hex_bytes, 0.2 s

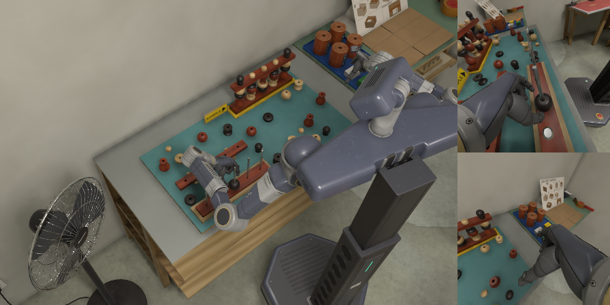R 507 1321 1331, -38 91 14, 36 0 93, 72, tips 15 -12 123, 15 106 124, 6 43 74, -10 40 66, -22 39 60. L 23 1562 961, 30 91 -27, -67 0 -75, 35, tips 15 -12 124, 15 -81 126, 6 -43 73, -10 -41 63, -22 -40 56. Base. Camera 1650, 1 82 57, 100 -1 0

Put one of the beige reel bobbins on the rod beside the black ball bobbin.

8047FF80180080080040F8008008008008008008008008008008008008008008007C667A6DF7D2802864A388008008008008008008008008008007FF80E7FD808821800800800
